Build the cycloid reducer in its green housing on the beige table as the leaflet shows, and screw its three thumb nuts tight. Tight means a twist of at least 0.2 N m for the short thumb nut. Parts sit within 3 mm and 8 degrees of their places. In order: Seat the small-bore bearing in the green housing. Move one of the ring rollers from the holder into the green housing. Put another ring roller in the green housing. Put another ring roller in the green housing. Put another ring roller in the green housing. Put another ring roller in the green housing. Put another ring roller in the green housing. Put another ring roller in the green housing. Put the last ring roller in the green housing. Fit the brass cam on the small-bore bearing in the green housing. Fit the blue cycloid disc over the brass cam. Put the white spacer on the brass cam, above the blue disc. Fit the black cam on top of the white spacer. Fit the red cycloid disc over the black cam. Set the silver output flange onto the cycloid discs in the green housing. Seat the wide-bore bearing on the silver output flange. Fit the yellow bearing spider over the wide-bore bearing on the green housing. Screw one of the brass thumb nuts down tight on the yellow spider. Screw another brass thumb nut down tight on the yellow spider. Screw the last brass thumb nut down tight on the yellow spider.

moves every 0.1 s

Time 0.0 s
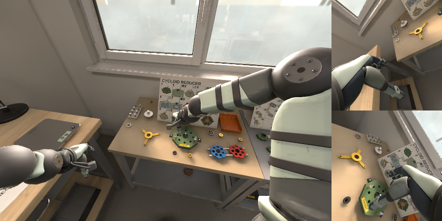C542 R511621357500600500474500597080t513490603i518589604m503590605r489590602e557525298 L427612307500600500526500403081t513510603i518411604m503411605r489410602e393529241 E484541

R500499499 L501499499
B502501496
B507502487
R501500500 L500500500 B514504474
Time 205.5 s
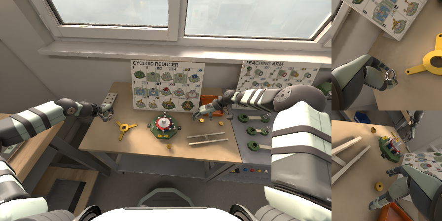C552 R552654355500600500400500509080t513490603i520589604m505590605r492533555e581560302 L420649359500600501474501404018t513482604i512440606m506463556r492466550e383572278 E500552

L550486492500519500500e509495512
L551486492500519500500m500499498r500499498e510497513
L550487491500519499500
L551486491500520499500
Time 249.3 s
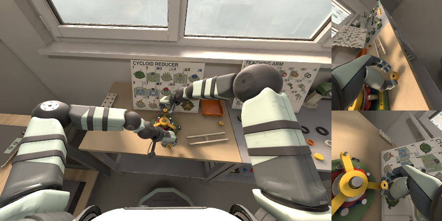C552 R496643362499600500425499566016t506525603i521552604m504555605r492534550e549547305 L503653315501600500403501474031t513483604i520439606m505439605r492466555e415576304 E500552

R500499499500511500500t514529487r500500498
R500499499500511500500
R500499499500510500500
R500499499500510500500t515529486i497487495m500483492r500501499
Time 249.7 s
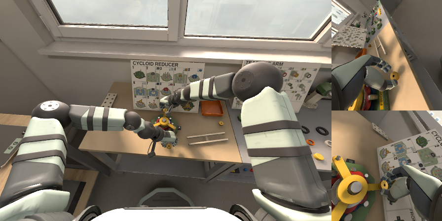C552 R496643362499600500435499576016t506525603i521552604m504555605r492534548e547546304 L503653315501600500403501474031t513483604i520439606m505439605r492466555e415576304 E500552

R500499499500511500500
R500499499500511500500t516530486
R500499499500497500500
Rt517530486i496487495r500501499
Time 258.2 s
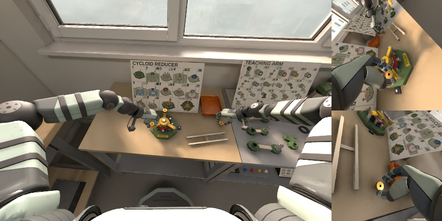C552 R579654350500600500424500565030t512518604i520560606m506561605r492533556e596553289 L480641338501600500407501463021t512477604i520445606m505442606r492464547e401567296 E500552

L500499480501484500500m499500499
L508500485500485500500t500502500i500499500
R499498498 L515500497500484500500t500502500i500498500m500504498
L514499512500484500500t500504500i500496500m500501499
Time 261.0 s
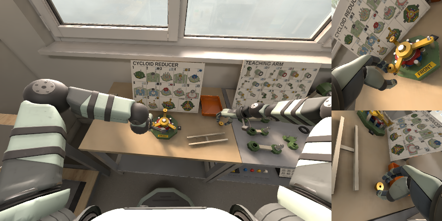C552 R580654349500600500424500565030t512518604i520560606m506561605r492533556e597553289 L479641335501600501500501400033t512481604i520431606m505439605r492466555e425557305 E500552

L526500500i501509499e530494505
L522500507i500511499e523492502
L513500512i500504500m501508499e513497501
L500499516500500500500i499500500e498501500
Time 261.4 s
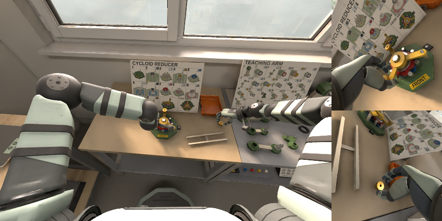C552 R579654350500600500424500565030t512518604i520560606m506561605r492533556e596553289 L486641340501600500500500400027t512481604i520441605m505440605r492466555e433554306 E500552

L489500515i500498500m500501500
L480500510m500499500
L476500503
L474500495
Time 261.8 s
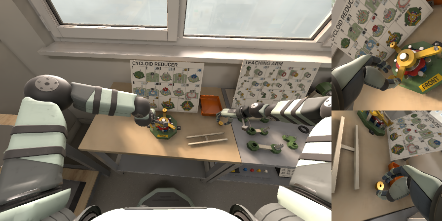C552 R579654350500600500424500565030t512518604i520560606m506561605r492533556e596553289 L479641343502600500500500400035t522488605i520440605m505440605r492466555e426555305 E500552

L475500490
L484499486t491491500
L498500482t497496500
L511499483t500499500
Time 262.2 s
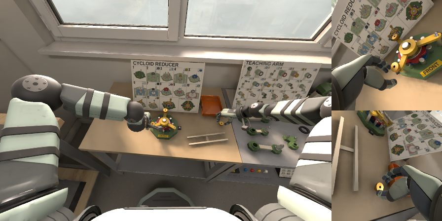C552 R580654350500600500424500565030t512518604i520560606m506561605r492533556e597553289 L476641337501600500500500400028t512480605i520440605m505440605r492466555e423553303 E500552

L519499487
L524499494t501501500e522502506
L526499500i501508499e522505506
L522500506i500511499
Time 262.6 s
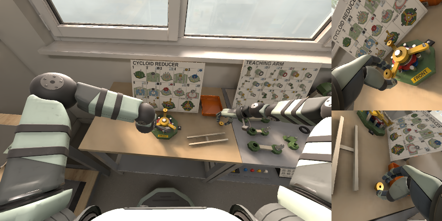C552 R580654349500600500424500565030t512518604i520560606m506561605r492533556e597553289 L484641336501600500500500400032t513481604i520439605m505434606r492466555e431553305 E500552

L514500511i500505500m501507499
L501499516i500501500m500505499
L490500516i500498500m500501500
L480500510
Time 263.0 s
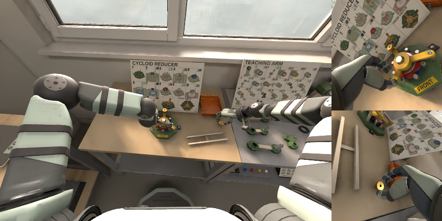C552 R579654350500600500424500565030t512518604i520560606m506561605r492533556e596553289 L484641343501600500500500400029t514482605i520441605m505441605r492466555e432554306 E500552

L476500503
L474500496
L475500490t492496500
L483500486t491492499
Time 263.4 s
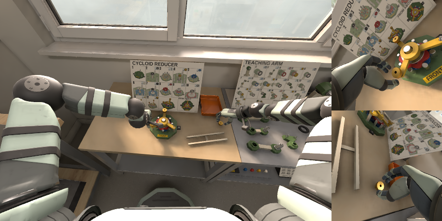C552 R579654350500600500424500565030t512518604i520560606m506561605r492533556e596553289 L475641341501600500500500400031t514483605i520440605m505440605r492466555e423554304 E500552

L497500482t495495499
L510499483t498499500e510502504
L519498487e519502506
L523499493t501501500
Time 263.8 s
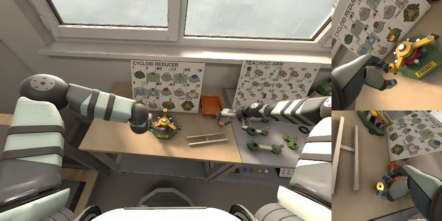C552 R580654349500600500424500565030t512518604i520560606m506561605r492533556e597553289 L479641335501600501501501400033t512481605i519431606m505440605r492466555e426553304 E500552

L526500499i501508500
L523500505i500511500
L516500511m501507498
L502499516i500501500m500505499
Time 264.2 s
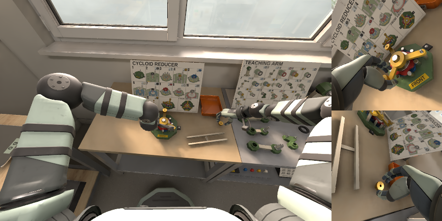C552 R579654350500600500424500565030t512518604i520560606m506561605r492533556e596553289 L486641339500600500500500400028t512482604i520442606m505440605r492466555e433554306 E500552

L490500516i500498500m500501500
L480500511
L476500504m500499500
L475499496t496498500
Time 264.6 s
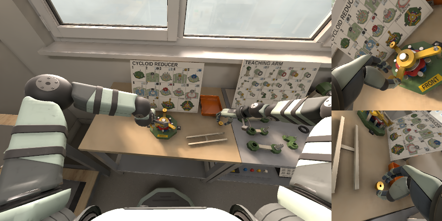C552 R579654350500600500424500565030t512518604i520560606m506561605r492533556e596553289 L480641343502600500500500400035t522488605i520440606m505440605r492466555e427554305 E500552

L475500491t493495500
L483500487t490491499
L495500482e497501499
L508499482t498499500
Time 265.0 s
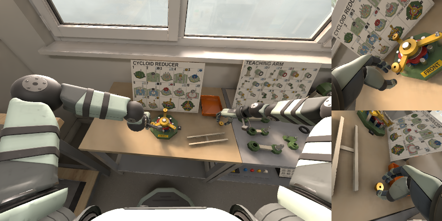C552 R580654350500600500424500565030t512518604i520560606m506561605r492533556e597553289 L475641337501600500500500400028t511480604i520440606m505440605r492466555e423553303 E500552

L518499485t501501500
L523499493
L527499499i501507499
L523499505i501511499
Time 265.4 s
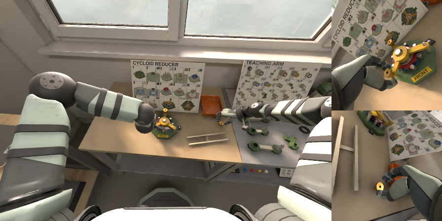C552 R580654349500600500424500565030t512518604i520560606m506561605r492533556e597553289 L484641336501600500500500400033t513482604i520438606m505434606r492466555e432552305 E500552

L517500509i500507499m501507499
L508500508i500501500m501506499
Li500499500m500502500
Li500498500m500499500
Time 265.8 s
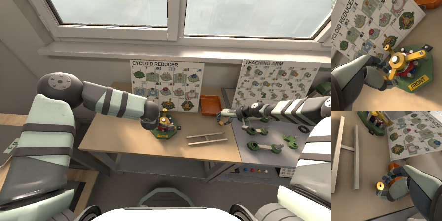C552 R579654350500600500424500565030t512518604i520560606m506561605r492533556e596553289 L487641339501600500500500400028t513482604i520441605m505441605r492466555e435553306 E500552

Lm500499500
L499499499
hold
L496499503
L492499510
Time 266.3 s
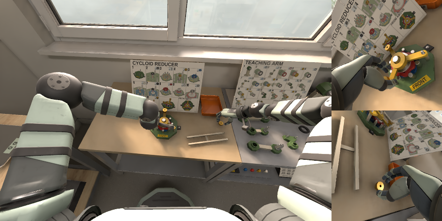C552 R579654350500600500424500565030t512518604i520560606m506561605r492533556e596553289 L486641340501600500500500400029t513482604i520440605m506440605r492466555e434553306 E500552

L485499513
L479499509
L476499501e476503496
L473500493t493496500
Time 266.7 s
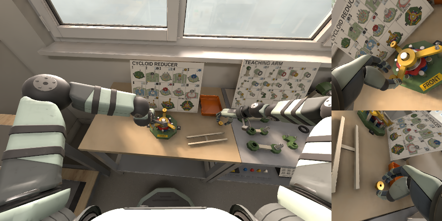C552 R579654350500600500424500565030t512518604i520560606m506561605r492533556e596553289 L478641343501600500500500400037t522489605i520440605m506440605r492466555e426554305 E500552

L477500488t489493500
L488500484t491490499
L502500482t498497499
L514499483t501500500
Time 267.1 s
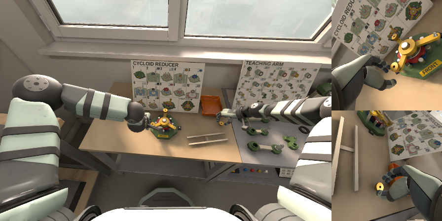C552 R580654350500600500424500565030t512518604i520560606m506561605r492533556e597553289 L476642336501600500500500400028t511480604i520439605m506440605r492466555e423553303 E500552

L521498489
L527499496500501500500
L526500503i501510499
L521500508i500510499
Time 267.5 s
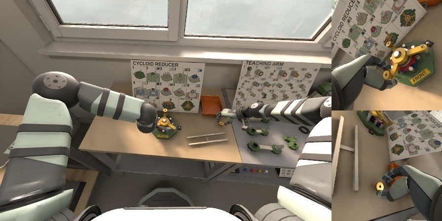C552 R580654349500600500424500565030t512518604i520560606m506561605r492533556e597553289 L485641337500600501500501400031t513481605i520440605m505437606r492466555e433552305 E500552

L508500514i500503500m500507499
L495500517i500499500m500502500
L484500514e483507499
L478500508
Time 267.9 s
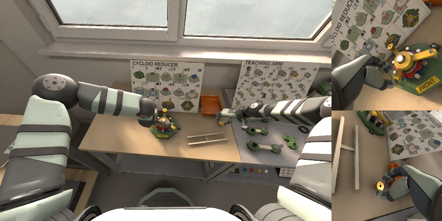C552 R579654350500600500424500565030t512518604i520560606m506561605r492533556e596553289 L483641343501600500499500400031t517484605i520440605m505440605r492466555e431554306 E500552

L475499500
L474499493
L478500488t491493499
L489500484t491491498
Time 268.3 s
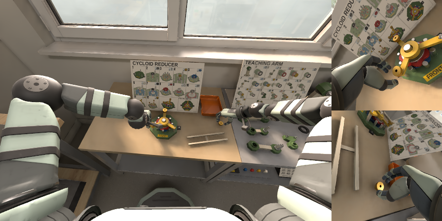C552 R579654350500600500424500565030t512518604i520560606m506561605r492533556e597553289 L475641340501600500500500400029t514482605i520440605m505440605r492466555e423554304 E500552

L503500482t498498499
L515499484
L522499490t502501501
L527499497
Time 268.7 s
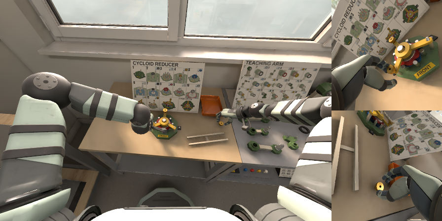C552 R580654349500600500424500565030t512518604i520560606m506561605r492533556e597553289 L480641335500600501500501400034t512481604i520432606m505438606r492466555e429552304 E500552

L525499503i501510500
L519500509i500509500
L507500514i500502500m500506498
L494500517
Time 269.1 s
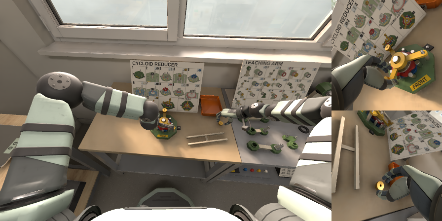C552 R579654350500600500424500565030t512518604i520560606m506561605r492533556e596553289 L485641341500600500499500400028t513481605i520442605m505440605r492466555e434553306 E500552

L483500514i500498500m499500500e481507499
L477500507m500499501e477505497
L475499499
L474500492
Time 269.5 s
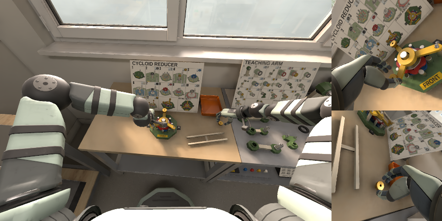C552 R579654350500600500424500565030t512518604i520560606m506561605r492533556e596553290 L478641342501600500499500400036t522489605i520440606m505440606r492466555e426554305 E500552

L478500487
L490500483t490492498
L505499482t497498499
L516499485t500500499
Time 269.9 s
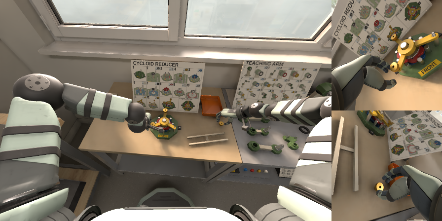C552 R580654350500600500424500565030t512518604i520560606m506561605r492533556e597553289 L476641336500600501500501400029t510481604i520438606m505440606r492466555e425553303 E500552

L522499492t502501501
L527499497
L524499504i500510499
L518500510t501500500i499508499m501506499
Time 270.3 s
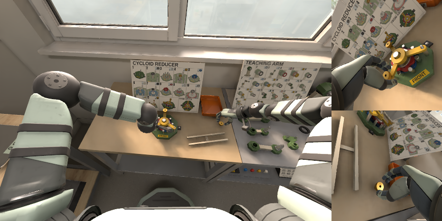C552 R580654349500600500424500565030t512518604i520560606m506561605r492533556e597553289 L485641337500600500500500400030t512482605i520440605m505437606r492466555e433552305 E500552

L505500515i500502500m501507498
L493500516i500499500m500502499e488506500
L483500513
L477500506m500499500
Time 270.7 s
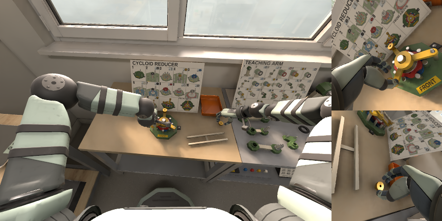C552 R579654350500600500424500565030t512518604i520560606m506561605r492533556e596553289 L483641343501600500499500400031t518484605i520440605m505441605r492466555e431554305 E500552

L475499498
L474500491
L479500487t491492499
L492500483t493492498
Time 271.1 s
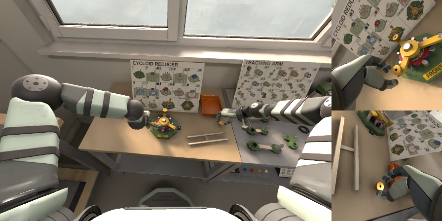C552 R580654350500600500424500565030t512518604i520560606m506561605r492533556e597553289 L475642339501600500500500400029t514482605i520440605m506440605r492466555e423553303 E500552

L506499483t498498499
L517498485t499500500
L523499491t501502501
L528500498e523505507
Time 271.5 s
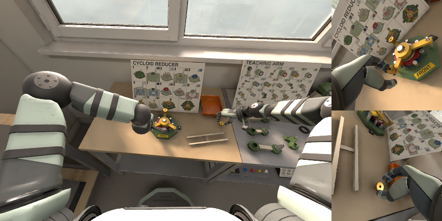C552 R580654349500600500424500565030t512518604i520560606m506561605r492533556e597553289 L480641335499600501501501400033t512481604i519432606m505439605r492466555e430552304 E500552

L525500505i501510499
L521499510i500509499m501503500
L506499515i500502500m501505499
L492499516m500501500
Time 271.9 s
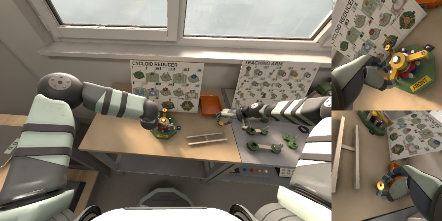C552 R579654350500600500424500565030t512518604i520560606m506561605r492533556e596553289 L485642341500600500499500400029t512482605i520441605m506440605r492466555e434554306 E500552

L481500513i500498500
L476500505
L474500498
L474500491t493496499
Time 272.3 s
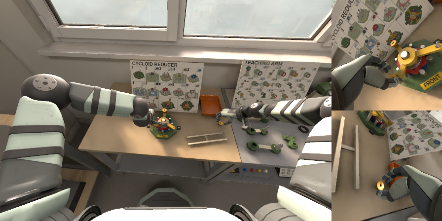C552 R579654350500600500424500565030t512518604i520560606m506561605r492533556e596553289 L478642342501600500499500400035t525488605i520440605m505440605r492466555e426554305 E500552

L479500485t487494499
L492500482t490492498
L507500484t496498500
L518499489t500500501
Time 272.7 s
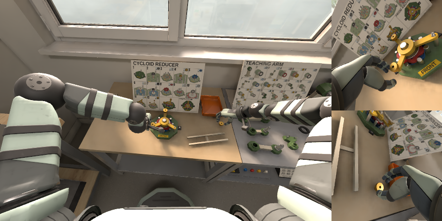C552 R580654350500600500424500565030t512518604i520560606m506561605r492533556e597553289 L477642336500600501500501400029t511481604i519438605m505440605r492466555e425552304 E500552

L518499497e515504505
L512499505
L503500508i501507500
L500499506i501505500
